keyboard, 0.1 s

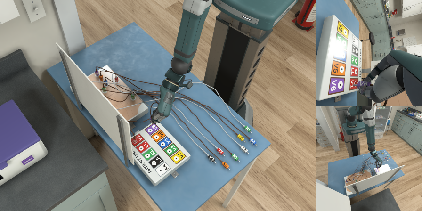R -11 1084 660, -54 84 -8, -4 -12 -99, 1, tips 16 36 124, 16 59 125, 7 45 63. Base. Camera 1199, 1 83 55, 100 -1 0

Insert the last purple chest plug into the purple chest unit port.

> a1 f10 s1 x1
